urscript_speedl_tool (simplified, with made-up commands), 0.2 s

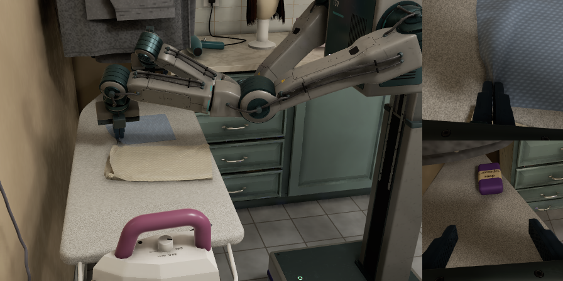R -207 495 1534, -10 64 76, 99 0 14, 88. L -264 572 1219, -11 89 44, 97 -1 26, 2. Camera 1482, 0 44 90, 100 0 0

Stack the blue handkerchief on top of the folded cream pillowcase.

right: speedl(in_tool([0.000, 0.000, 0.000, 0.00, 0.00, 0.00]), a=5)
right: rq_move(51)
left: speedl(in_tool([-0.110, 0.011, -0.130, 0.19, -0.08, -0.40]), a=5)
left: rq_move(253)
